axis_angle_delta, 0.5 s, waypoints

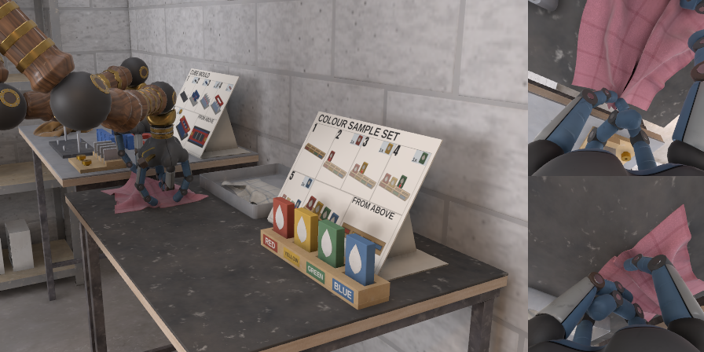R 566 111 19, 2 14 -99, -17 98 13, 0, tips 0 25 141, 32 1 178, 0 -24 98, -30 0 179. L 517 298 65, 0 0 -100, -8 -100 0, 94, tips 0 139 161, 9 0 177, 0 26 113, -11 0 178. Base. Camera 374 -1431 487, 28 92 -26, 96 -29 -1

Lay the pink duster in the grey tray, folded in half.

right position: 2.8 0.5 -0.2; rotation: 0.11 -0.99 -0.09 3.4; thumb: 0.0 0.6 -0.9; index: -0.1 0.0 0.0; middle: 0.0 0.0 0.8; ring: -0.1 0.0 0.0
left position: 0.0 0.0 0.0; gripper: 9.4; thumb: 0.0 -0.1 0.1; index: -0.6 0.0 -0.3; middle: 0.0 0.0 0.1; ring: 0.7 0.0 -0.4
base: 0.0 0.0 0.0
